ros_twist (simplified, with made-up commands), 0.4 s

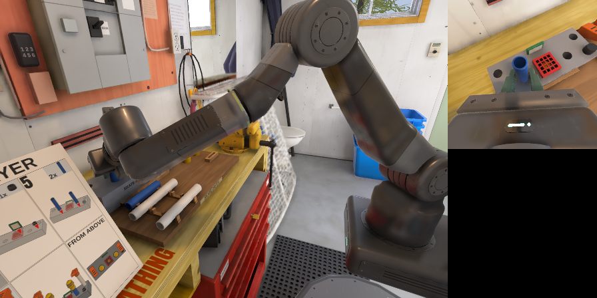R 726 275 96, 68 -30 -66, -41 -91 0, 27. Base. Camera 244 637 376, 39 -83 -39, -91 -41 -3

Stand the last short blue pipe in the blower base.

twist: {linear: {x: -0.018, y: 0.008, z: 0.017}, angular: {x: 0.00, y: 0.00, z: 0.00}}
gripper: {position: 0.034}
cmd_vel: {linear: {x: 0.000, y: 0.000}, angular: {z: 0.000}}
